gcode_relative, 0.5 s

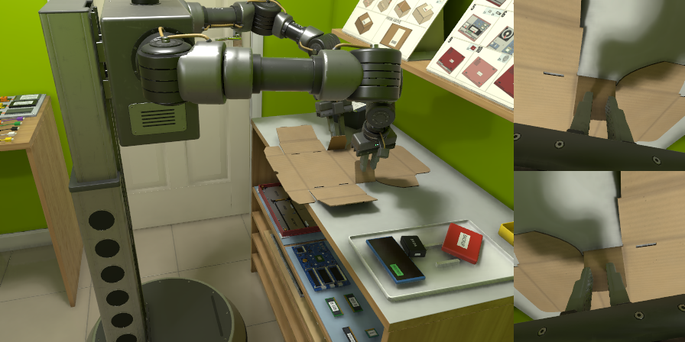R 623 -108 56, 14 27 -95, -99 3 -13, 20. L 629 107 56, 13 -28 -95, 99 -2 14, 20. Base. Camera 15 -1040 633, 25 84 -49, 96 -27 1

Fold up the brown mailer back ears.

T1 G91 G1 X1.6 Y29.1 Z-37.0 A-2.5 B2.8 C-0.2 S20.5
T2 G91 G1 X-0.5 Y-29.2 Z-37.2 A2.5 B2.5 C0.0 S19.9
